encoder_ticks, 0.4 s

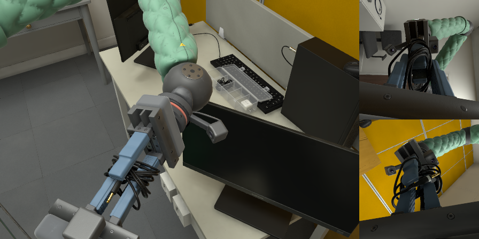R joints 128 25 -138 129 -78 -43 -173, 584 134 595, 9 100 2, -99 8 11, 15. L joints 103 68 -110 127 11 39 154, 583 125 595, -11 -99 0, -20 2 98, 36. Torso joints 827. Camera 742 -66 951, -25 65 -72, 95 31 -5
3505,2331,481,3518,1166,1556,79,15,3223,2817,800,3491,2168,2487,3799,36,827

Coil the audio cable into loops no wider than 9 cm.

3466,2364,520,3518,1159,1602,125,14,3224,2819,799,3491,2164,2489,3797,35,828
